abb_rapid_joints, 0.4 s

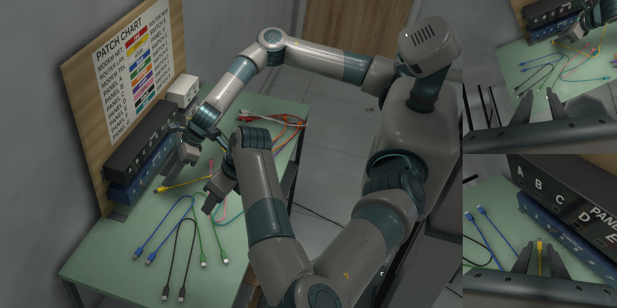R joints 96 7 -109 85 -110 50 -125, 724 126 62, 44 31 -84, 58 -82 0, 37. L joints 132 72 -108 135 -81 82 -133, 474 336 262, 36 -10 -93, -27 -96 0, 36. Torso joints 632. Base. Camera 210 977 1054, 24 -70 -67, -94 -34 2
T_ROB_R: MoveAbsJ [96.1,7.1,-109.3,85.5,-109.9,49.5,-125.1], vmax, fine, tool0;
T_ROB_R: g_MoveTo 36.8;
T_ROB_L: MoveAbsJ [132.1,72.4,-107.6,134.8,-81.3,82.3,-133.5], vmax, fine, tool0;
T_ROB_L: g_MoveTo 36.0;
Set_torso [632.0];
Set_base [0.0,0.0,0.0];

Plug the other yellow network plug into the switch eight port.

T_ROB_R: MoveAbsJ [95.7,6.6,-109.5,85.0,-110.4,49.3,-125.0], vmax, fine, tool0;
